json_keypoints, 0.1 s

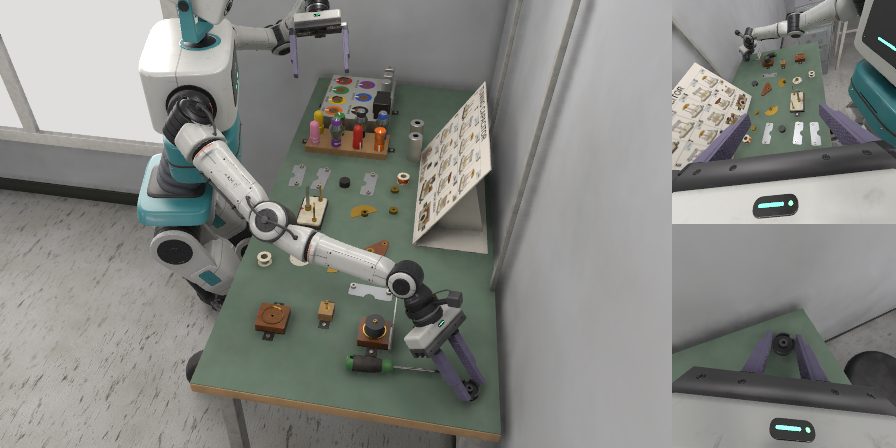R 606 -764 22, 47 -52 -71, -74 -67 0, 42. L 373 61 305, -1 -81 -59, -99 9 -11, 128. Base. Camera 272 -1349 1014, 8 74 -67, 100 -10 1
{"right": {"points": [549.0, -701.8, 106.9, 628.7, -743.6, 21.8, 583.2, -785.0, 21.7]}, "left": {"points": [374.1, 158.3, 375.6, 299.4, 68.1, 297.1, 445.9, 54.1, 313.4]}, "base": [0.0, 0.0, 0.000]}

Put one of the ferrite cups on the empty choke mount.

{"right": {"points": [549.1, -700.9, 112.9, 626.6, -744.5, 27.7, 585.5, -782.0, 27.7]}, "left": {"points": [374.1, 158.4, 375.6, 299.4, 68.2, 297.1, 445.9, 54.2, 313.4]}, "base": [-0.1, 0.0, 0.000]}
